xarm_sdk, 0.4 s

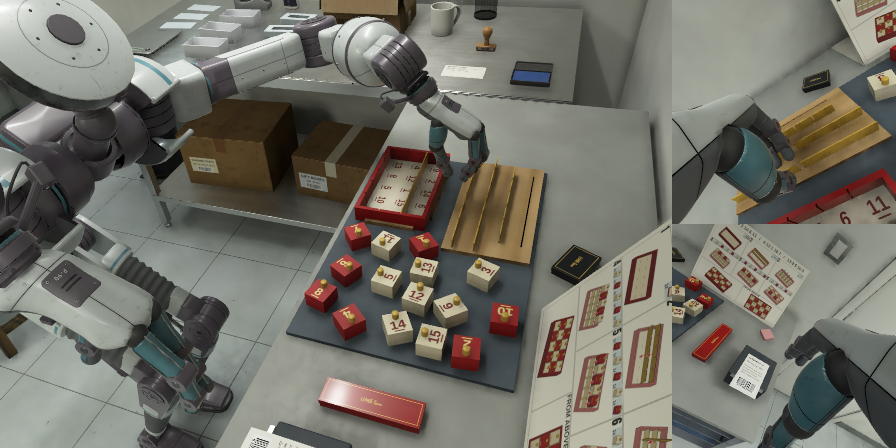R 590 -416 283, -1 0 -100, 100 0 -1, 119, tips 21 -14 152, 30 130 154, 6 130 155. L 795 294 94, 5 -1 -100, -100 -3 -5, 14, tips 22 -41 153, 33 -75 154, 9 -75 154. Base. Camera 957 -644 765, -33 69 -65, 93 36 -9
right.set_servo_cartesian([590.5, -416.0, 282.9, -179.3, 0.1, 89.9])
right.set_gripper_position(850)
right.move_thumb(21.3, -13.6, 151.9)
right.move_index(29.9, 129.6, 153.6)
right.move_middle(5.8, 130.2, 154.5)
left.set_servo_cartesian([795.0, 294.0, 94.0, -177.3, -0.9, -88.4])
left.set_gripper_position(98)
left.move_thumb(21.5, -41.1, 153.0)
left.move_index(33.3, -75.4, 154.4)
left.move_middle(9.4, -75.1, 154.3)
base.move(0.0, 0.0, 0.0)

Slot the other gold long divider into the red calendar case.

right.set_servo_cartesian([590.3, -416.1, 283.8, -179.4, 0.0, 90.0])
right.move_thumb(21.2, -13.5, 151.9)
left.set_servo_cartesian([890.8, 289.4, 75.2, -179.2, -0.5, -90.8])
left.set_gripper_position(97)
left.move_thumb(21.5, -41.2, 153.0)
left.move_index(33.3, -75.3, 154.3)
left.move_middle(9.3, -75.0, 154.3)
base.move(0.0, 0.1, 0.0)
